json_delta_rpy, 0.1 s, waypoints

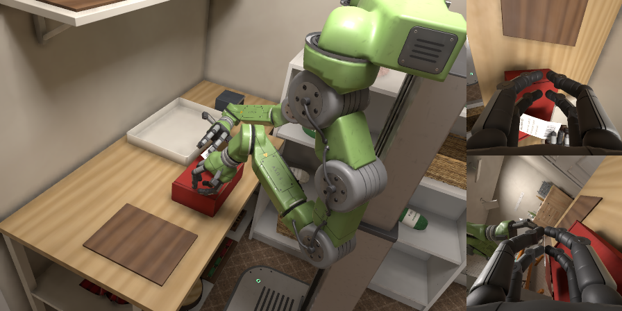R 431 -55 169, -2 100 -3, 55 -2 -84, 0, tips 18 -6 146, 18 7 146, -18 7 146, -18 -6 146. L 368 102 151, 52 -1 -85, 85 10 52, 4, tips 19 10 147, 18 -10 147, -18 -10 147, -18 10 147. Base. Camera 43 831 854, 25 -77 -59, -91 -39 13

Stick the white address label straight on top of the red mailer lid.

{"right": {"position": {"x": 3.4, "y": 0.8, "z": -12.1}, "rotation": {"roll": -2.2, "pitch": -4.8, "yaw": 2.1}, "thumb": {"thumb_x": 0.0, "thumb_y": 2.3, "thumb_z": -0.3}, "index": {"index_x": 0.0, "index_y": -3.4, "index_z": -1.8}, "middle": {"middle_x": 0.0, "middle_y": -3.6, "middle_z": -2.1}, "ring": {"ring_x": 0.0, "ring_y": 4.9, "ring_z": -2.0}}, "left": {"position": {"x": -10.2, "y": -36.4, "z": 0.8}, "rotation": {"roll": 1.9, "pitch": -2.4, "yaw": -3.5}, "thumb": {"thumb_x": 0.0, "thumb_y": 0.1, "thumb_z": 0.0}, "index": {"index_x": 0.0, "index_y": 0.1, "index_z": 0.0}, "middle": {"middle_x": 0.0, "middle_y": 0.1, "middle_z": 0.0}, "ring": {"ring_x": 0.0, "ring_y": 0.4, "ring_z": 0.0}}, "base": {"forward": 0.2, "left": -0.2, "turn_left": 0.0}}
